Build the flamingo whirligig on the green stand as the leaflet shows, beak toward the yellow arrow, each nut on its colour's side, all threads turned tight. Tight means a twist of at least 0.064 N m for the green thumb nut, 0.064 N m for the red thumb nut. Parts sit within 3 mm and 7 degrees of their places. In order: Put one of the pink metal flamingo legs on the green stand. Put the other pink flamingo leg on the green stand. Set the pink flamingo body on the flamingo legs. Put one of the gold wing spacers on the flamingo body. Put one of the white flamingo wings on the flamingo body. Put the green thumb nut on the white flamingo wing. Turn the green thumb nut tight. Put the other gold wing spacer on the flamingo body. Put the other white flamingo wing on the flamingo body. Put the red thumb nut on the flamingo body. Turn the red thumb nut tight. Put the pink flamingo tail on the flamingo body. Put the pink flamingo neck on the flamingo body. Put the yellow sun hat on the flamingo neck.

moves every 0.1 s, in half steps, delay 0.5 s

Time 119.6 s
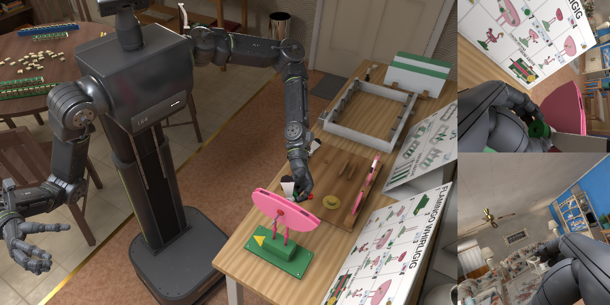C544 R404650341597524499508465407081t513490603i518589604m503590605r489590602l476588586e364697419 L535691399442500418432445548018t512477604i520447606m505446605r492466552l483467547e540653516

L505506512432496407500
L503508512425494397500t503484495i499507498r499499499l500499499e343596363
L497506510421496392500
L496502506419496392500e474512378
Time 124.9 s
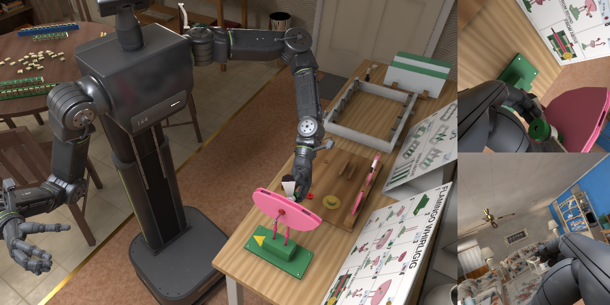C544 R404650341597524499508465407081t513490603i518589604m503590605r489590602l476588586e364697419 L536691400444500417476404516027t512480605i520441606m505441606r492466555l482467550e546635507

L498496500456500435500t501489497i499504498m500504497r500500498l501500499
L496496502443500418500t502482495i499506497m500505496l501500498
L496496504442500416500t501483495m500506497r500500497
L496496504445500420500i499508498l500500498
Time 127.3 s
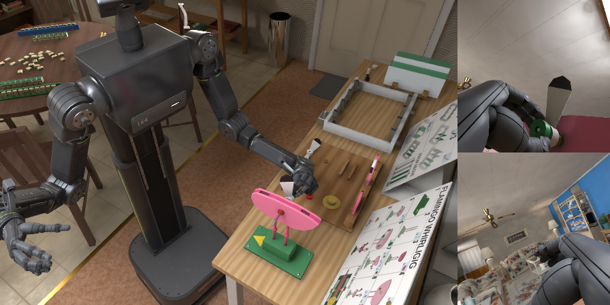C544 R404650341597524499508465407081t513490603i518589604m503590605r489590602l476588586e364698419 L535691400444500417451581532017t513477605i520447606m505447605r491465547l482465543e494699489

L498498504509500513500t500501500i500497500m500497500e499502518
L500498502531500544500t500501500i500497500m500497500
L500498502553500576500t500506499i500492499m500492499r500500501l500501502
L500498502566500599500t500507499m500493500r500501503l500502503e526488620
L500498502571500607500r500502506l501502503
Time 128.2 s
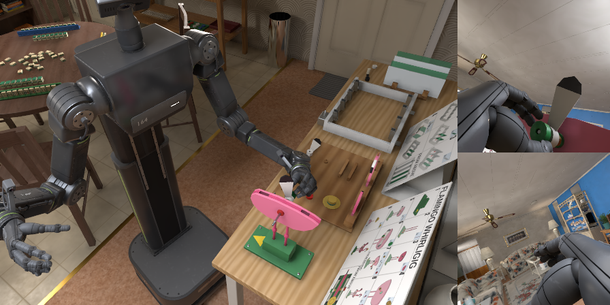C544 R404650341597524499508465407081t513490603i518589604m503590605r489590602l476588586e364698419 L535690400443501418430552549033t512484604i520439605m506439605r491465548l481466545e494700500

L507506513551496572500
L511506515551496570500r500500502
L515506517553496570500
L515504515555498572500
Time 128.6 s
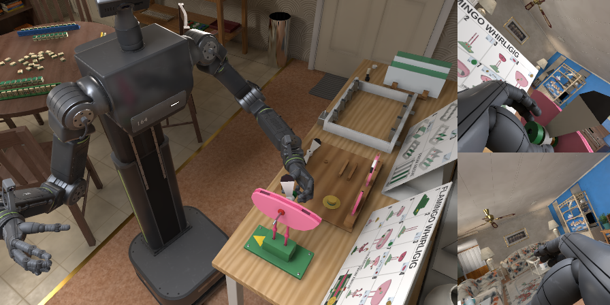C544 R404650341597524499508465407081t513490603i518589604m503590605r489590602l476588586e364698419 L534690398442499419419488558035t513485604i520437605m506437605r491466553l482467548e519682518

L513502511561498580500e544368447
L511502509566500591500e527404450
L508500507557500574500e515444463
L504500504537500547500e508468474
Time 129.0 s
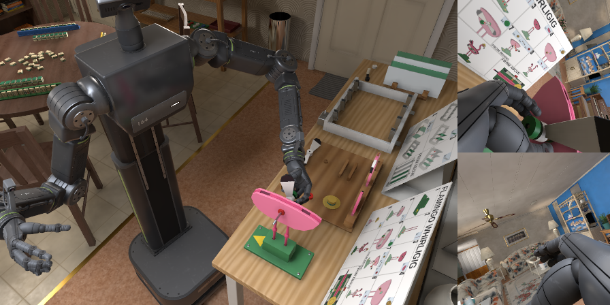C544 R404650341597524499507465407081t513490603i518589604m503590605r489590602l476588586e364698419 L534690399443498418433443548035t513484604i520437605m506437605r491466555l482467550e540653515

hold
hold
hold
hold
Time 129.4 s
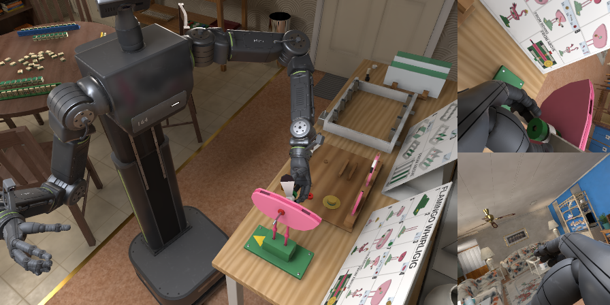C544 R404650341597524499508465407081t513490603i518589604m503590605r489590602l476588586e364698419 L536691400444498417468408524035t513484604i520437605m506437605r491466556l482467550e545636508

Lt500496500i500504500m500504500
L498498502m500505500
Lt500496500i500504500m500505500
Lt500496500i500504500m500505500
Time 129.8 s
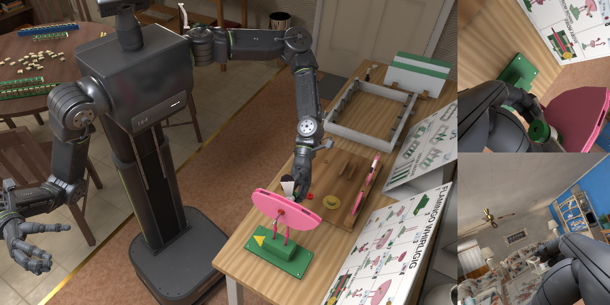C544 R404650341597524499508465407081t513490603i518589604m503590605r489590602l476588586e364698419 L536691400444500417476404516035t513484604i520437605m506437605r491466556l482467550e546634507

Li500504500m500505500
L498498502496500494500t500496500i500504500m500505500
L498498502476500466500t500496500i500504500m500501500
L498498502454500435500t500501500i500504500
L498498502442500414500i500504500m500500499
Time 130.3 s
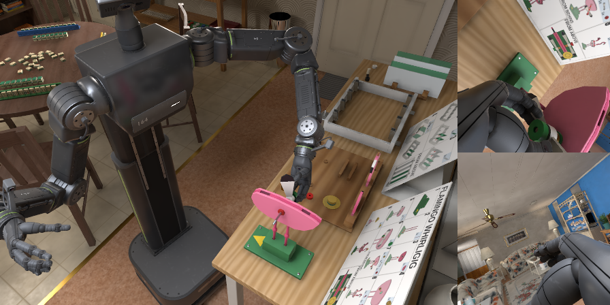C544 R404650341597524499508465407081t513490603i518589604m503590605r489590602l476588586e364698419 L536691400444500417476404516026t513480604i520441605m506442605r491466556l482467550e546634507

L498498502438500408500i500504500
L498496502442498414500i500504500e452624551
L500498504449498424500i499504500e443628546
L504498506454496435500i499505500e450602533
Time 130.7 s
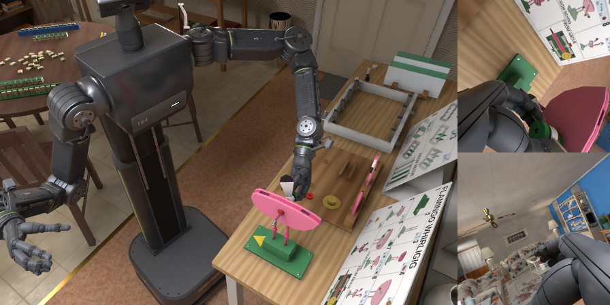C544 R404650341597524499508465407081t513490603i518589604m503590605r489590602l476588586e364698419 L536691400444500417472406519021t513478605i520445605m506445606r491466556l482467550e546635507

L504500506460496443500i500505500
L500500504454498439500i500505500
L498498502445500422500t499495499i500501499m500501500
L496498502434500405500t500489498i499503498m500504499r500500498l500500499
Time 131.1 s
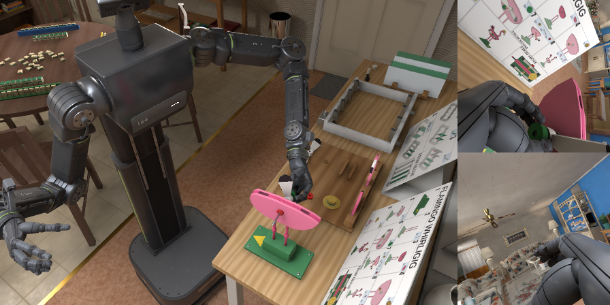C544 R404650341597524499508465407081t513490603i518589604m503590605r489590602l476588586e364698419 L535691399443500418432444547020t513480605i520451605m506445605r491466556l482467550e540653516

L494500502427500395500t500483496i498505497m499506498l501500498
L494502502425502391500i498507497m499506498r500500497
L494502504423502389500t500486496i498509497m500507498l501500498
L494504504434502403500m500507497r500500498l501500498
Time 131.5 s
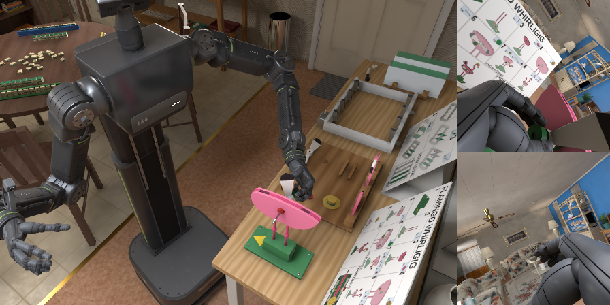C544 R404650341597524499508465407081t513490603i518589604m503590605r489590602l476588586e364698419 L536691400444500417418482555019t514481605i520454606m506445605r491466556l482467550e535662517

L494504504456500437500t499487496m500508497r500500498
Lr500500498l500500498
L496502502493500489500
Lr500500498l500500498
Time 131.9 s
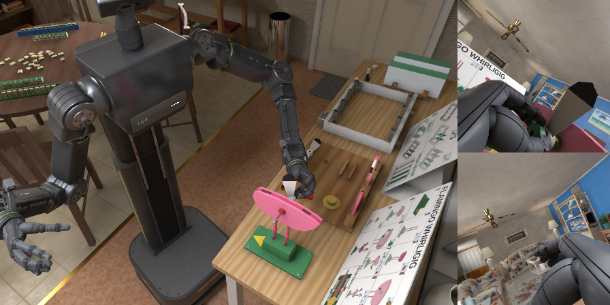C544 R404650341597524499508465407081t513490603i518589604m503590605r489590602l476588586e364698419 L536690400444500417428549549013t514476604i520454605m505446605r491466553l482467548e533670509

hold
Lt499490497i498505498m500507497r500500498
L504502500t500496499i499502499m500503499r500499500
L506504498t500501500i500499500m500499500r500500501l500500501
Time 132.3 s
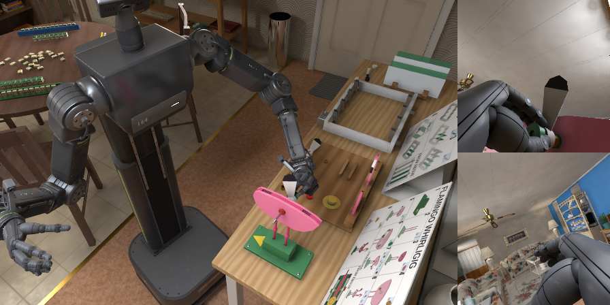C544 R404650341597524499508465407081t513490603i518589604m503590605r489590602l476588586e364698419 L536691400444500417451580533012t514476604i520456605m505446605r492467551l482467546e531673503

L508504499t500501500m500499500
L504504500502500504500t500502500i500499500m500499500
L504502500522500532500t500503500i500499500m500499500
L502500500544500563500t500506500i500495499m500496499r500500501
L502500500564500592500t499508500i499484499m500491499r500500502l500500501
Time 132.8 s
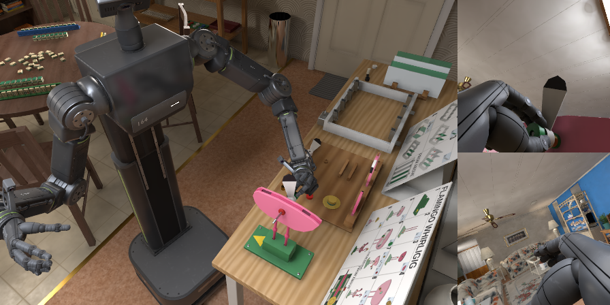C544 R404650341597524499508465407081t513490603i518589604m503590605r489590602l476588586e364698419 L536691400444500417451581533014t514476604i520455605m505445605r492466549l482467544e531673502

L500500502571500605500t499505500i499482498m500491499l501501502
L500500504575500611500i498484498m500496500r500500502
L496500504577500611500i499496500m500502500r500500502l500500501
L496500504577502611500i500502501l500500501
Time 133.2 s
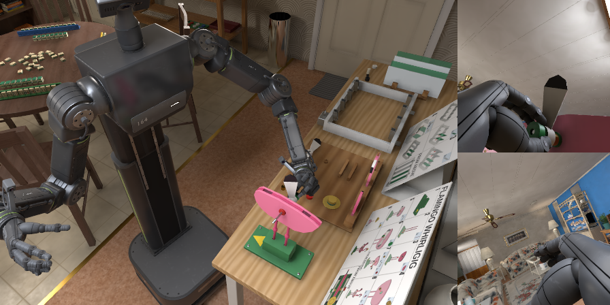C544 R404650341597524499508465407081t513490603i518589604m503590605r489590602l476588586e364698419 L536691399444500417445575537019t514478604i521451606m505442606r492467550l482467545e532672505

L494500504577502611500i501505502r500500502l500500501e508470527
L496500504577502609500m500501501l500500501
L496500504577502609500l500500501
L496498504577502609500r500499501l500500501
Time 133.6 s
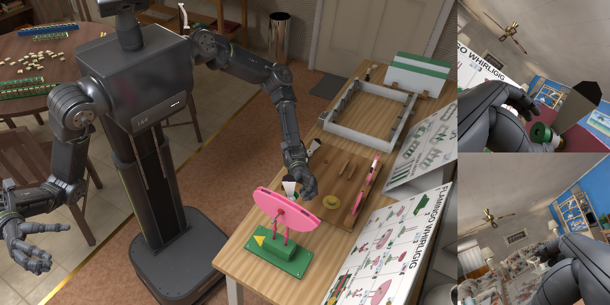C544 R404650341597524499508465407081t513490603i518589604m503590605r489590602l476588586e364698419 L537691399444499417418516555038t513484604i520433604m505434605r492467553l483468547e534666515

L496498502573502607500l500500501e517490461
L496496502555502580500
Ll500499501
hold
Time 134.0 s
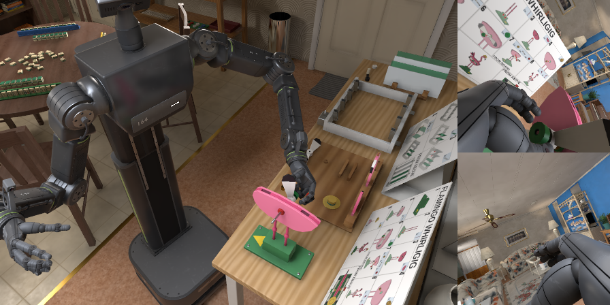C544 R404650341597524499508465407081t513490603i518589604m503590605r489590602l476588586e364698419 L537692399444499417431444547035t513484604i520437606m505437605r492467555l482468548e536661518

hold
L498500502502500500500
hold
hold
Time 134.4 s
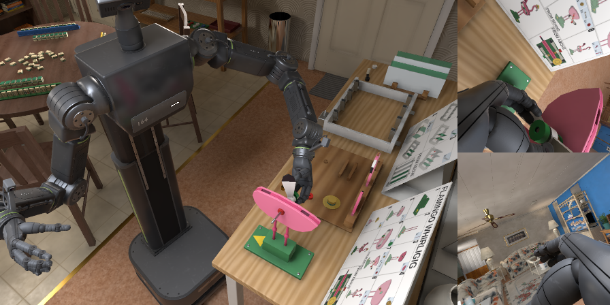C544 R404650341597524499508465407081t513490603i518589604m503590605r489590602l476588586e364698419 L537692400444499417470407521035t513484604i520437606m505437606r492466555l482468549e538659514

hold
L500498500t499496501i500506500m500506500
hold
Lt500496500i500506499m500506499
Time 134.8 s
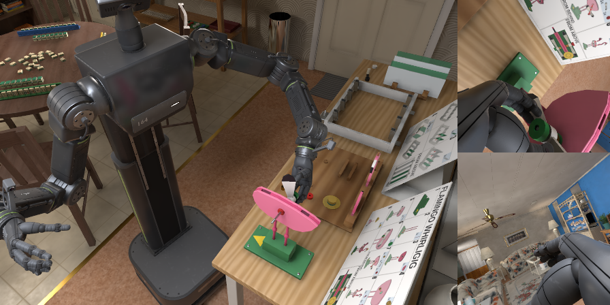C544 R404650341597524499508465407081t513490603i518589604m503590605r489590602l476588586e364698419 L536691400444500417478404515035t513484604i520437606m505437606r492466555l482467550e538659513

Lt500495500i500507500m500506500
Lt500494500m500505500
L500498502i500505500m500505500
Lt500499499m500502499
Lt501493498i499504499m500504498r500500499
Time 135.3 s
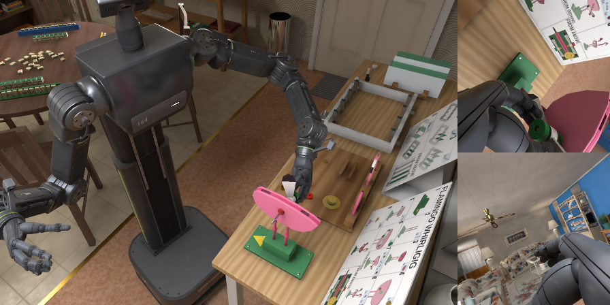C544 R404650341597524499508465407081t513490603i518589604m503590605r489590602l476588586e364698419 L536691399444500417478404515027t512481605i520442606m505442606r492466556l482467550e538659512

Lt501487496i498506498m500506497r500500497l500500498
Lt502483495i498508497m500508496l501500498
Lm500508497
Lr500500498l501500498
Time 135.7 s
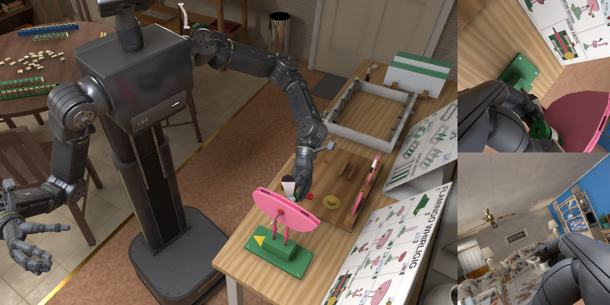C544 R404650341597524499508465407081t513490603i518589604m503590605r489590602l476588586e364698419 L537691399444500417478404515020t512479605i521448606m505446606r492466555l482467550e538659512

Lt501487496i499506498r500500498
Lt501489498m500507498r500500498l500500498
L498498502489500485500r500500498l500500498
L498498502467500452500r500500498
L498498502445500420500t501489497i499505499r500500498l500500498
L498498504431500399500
L496496504425500393500t500486496i499506498m499507497r499499498l500499498
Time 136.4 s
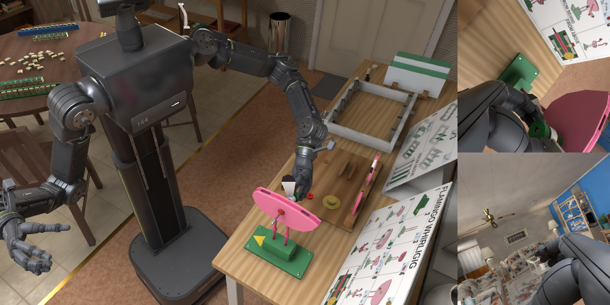C544 R404650341597524499508465407081t513490603i518589604m503590605r489590602l476588586e364698419 L537691399444500417478404515017t513477604i520448605m505446605r492466551l483467547e538659512

L496496504425500391500t500485496i499508498
L494496504425498391500t500484495i499508497m500508496
L494496504425500391500r500499499l500499499
L492496505423500391500
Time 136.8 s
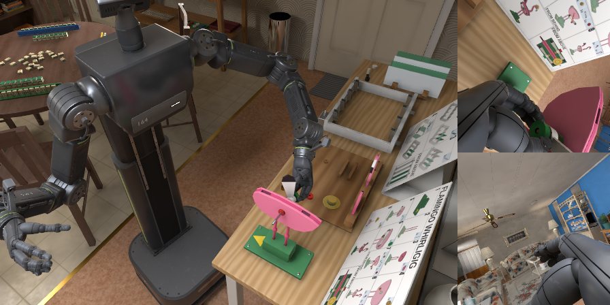C544 R404650341597524499508465407081t513490603i518589604m503590605r489590602l476588586e364698419 L537691399444500417454417531017t514477605i520448606m506447606r492466549l482467545e536661517

L492498505423502389500t499485495r500499500
L492498505423500389500
L492500503423500389500
L492500503432502401500
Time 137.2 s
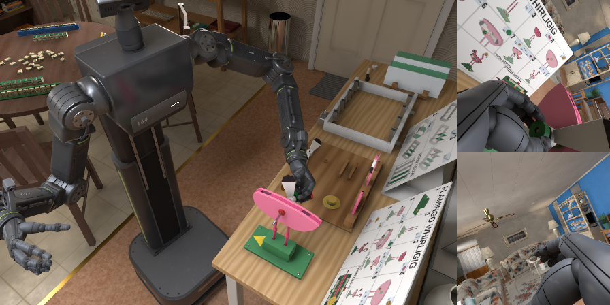C544 R404650341597524499508465407081t513490603i518589604m503590605r489590602l476588586e364698419 L537691399444501417420475554017t514477605i520449605m505447605r491465547l482466543e534664518

L492502503454502433500
L494500504476502466500
Lt501484495i499506498m499508497
Lt501488497i499504499m499506498r500499499
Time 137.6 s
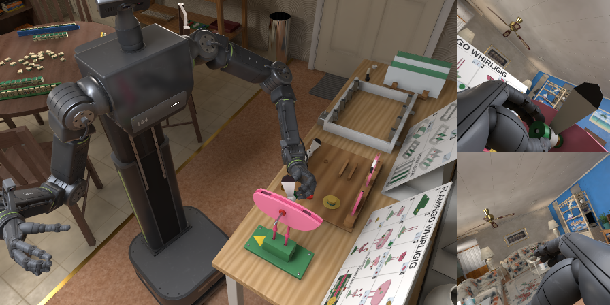C544 R404650341597524499508465407081t513490603i518589604m503590605r489590602l476588586e364698419 L536690400444500417427547549017t512477604i520449605m506447605r492464547l482465543e532671510

Lt501489497
Lt501490498i499503499m500505498
Lt500496499i500502499m500502499
Lt499500500i500501500m501500500r500501501
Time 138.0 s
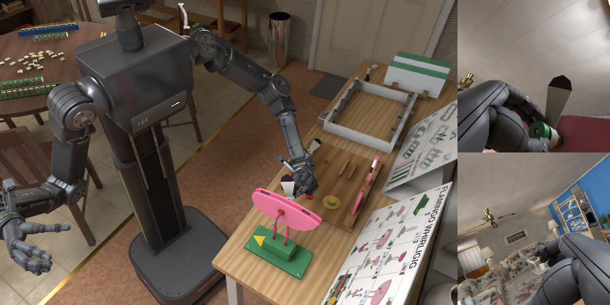C544 R404650341597524499508465407081t513490603i518589604m503590605r489590602l476588586e364698419 L535691400444500417451581533017t512477604i520449605m506447605r492464547l482465543e530675503

Lt500501500i500499500m500499500
L498498504500500502500t500501500i500498500m500498500
L500498502520500529500t500502500i500497500m500497500
L500498502544500565500t500504500i500495500m500495500e513472551
L502498502566500597500t500506500i500491500m500493500r500501503l500501502
L500500502577500613500l501502503
L498502502582500620500t500502500r500501506l500502505
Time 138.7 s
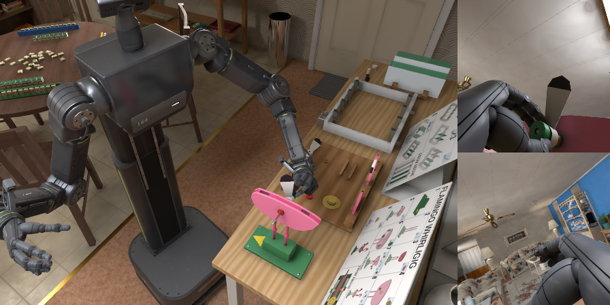C544 R404650341597524499508465407081t513490603i518589604m503590605r489590602l476588586e364698419 L535691400444500417451581533020t512479605i521448605m506445606r492465547l482465542e530675503

L498502502582500620500l500501503
L496500502582502618500t500499500i499499500
L494500504580502616500r500500502l500500501e496494524
L494500504580502616500l501501502
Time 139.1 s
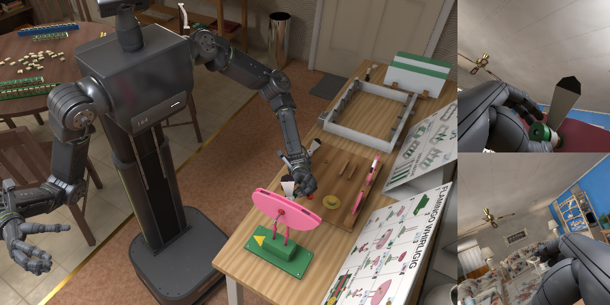C544 R404650341597524499508465407081t513490603i518589604m503590605r489590602l476588586e364698419 L536690400444500417432558545029t512483605i521443605m505441606r492465548l482465543e531672509

L496500504580502618500l501500501
L500500504582502618500r500500501l501500501
L498500502580502618500l500500501
L498498502564502592500l500500501
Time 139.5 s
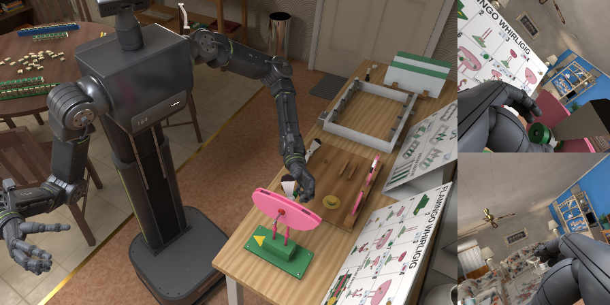C544 R404650341597524499508465407081t513490603i518589604m503590605r489590602l476588586e364698419 L536691399445499417420472553035t512485605i520437605m505437606r492466554l482467547e534664519

L498496502540502555500
L498496502518502523500
hold
Ll500500501
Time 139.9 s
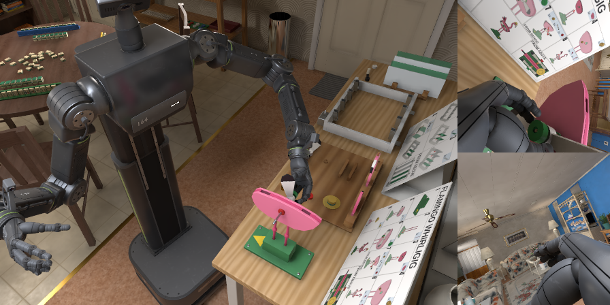C544 R404650341597524499508465407081t513490603i518589604m503590605r489590602l476588586e364698419 L536691400445499417461412527035t512484605i520437605m505437606r492466555l483468549e536663515

hold
Lt500496500i500504500m500505500
L500500502t500495500i500505500m500506500
Lt500495500m500506500
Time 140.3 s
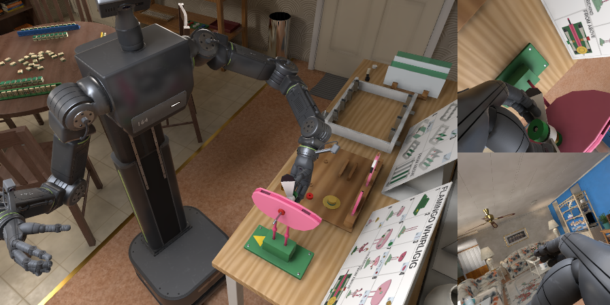C544 R404650341597524499508465407081t513490603i518589604m503590605r489590602l476588586e364698419 L536691400444500417492400506035t512484605i520437605m505437606r492466556l482468549e537662510

L500500504t500495500i500505500m500506500
Lt500495500i500505500m500506500
Lt500495500i500505500m500506500
L500498502493500489500t500501500i500505500m500501499
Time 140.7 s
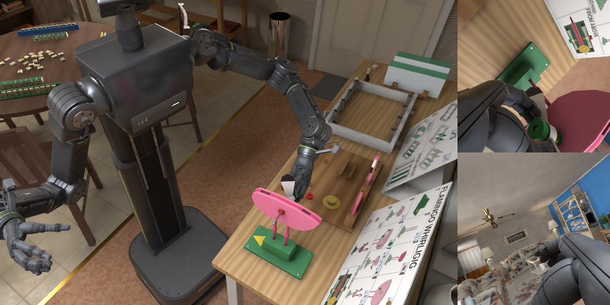C544 R404650341597524499508465407081t513490603i518589604m503590605r489590602l476588586e364698419 L536691400444500417492400505029t512482605i520440605m505441606r492466556l482468550e537662510

L500498502469500456500t500497499i500501500m500503499
L500498500445500420500t501490497i500503499m500506497r500500499l500499499
L498496502427500395500t501484496i499504498m499508497r500500497l501500498
L496494504423500387500t501483495i499506498m499509496e473520546
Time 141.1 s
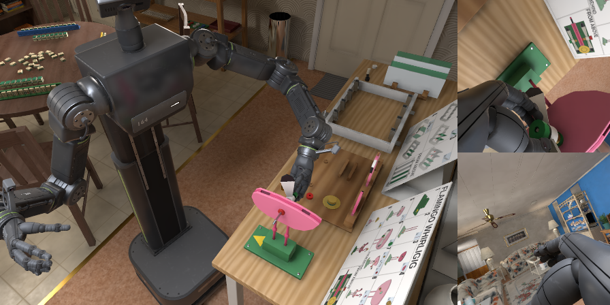C544 R404650341597524499508465407081t513490603i518589604m503590605r489590602l476588586e364698419 L536691400444500417492400505020t513478605i520445605m506446607r492466556l482468550e537662510

L494494504427500393500t500484495l501500498
L494496502432498401500r500500498l500500498e501492510
L498498502434498403500r500500498l500500498
L502498502429498397500t499486496r500500498l500500498
